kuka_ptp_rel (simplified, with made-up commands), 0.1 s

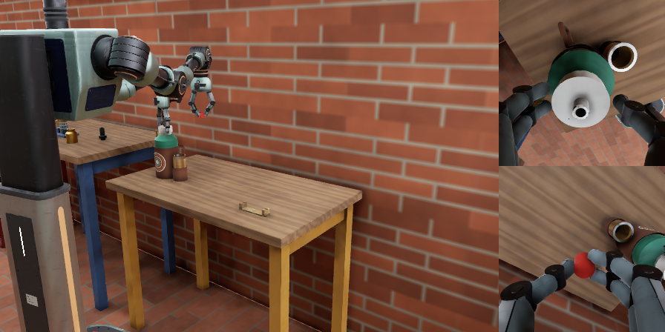R joints 65 -14 45 -6 -111 -100, 668 -97 298, 0 0 -100, -35 94 0, 13, tips 0 -15 145, 12 15 145, -12 16 145. L joints 57 -15 46 -8 -104 60, 657 91 221, 0 0 -100, -66 -75 0, 70, tips 0 44 145, 12 -43 146, -12 -42 146. Torso joints 766. Base. Camera -943 -1101 623, 86 42 -28, 44 -90 -1

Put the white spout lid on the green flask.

R: GRIP(0.0)
L: PTP_REL {A1 -0.01, A2 0.02, A3 -0.11, A4 0.02, A5 0.12, A6 11.35}
L: GRIP(70.0)
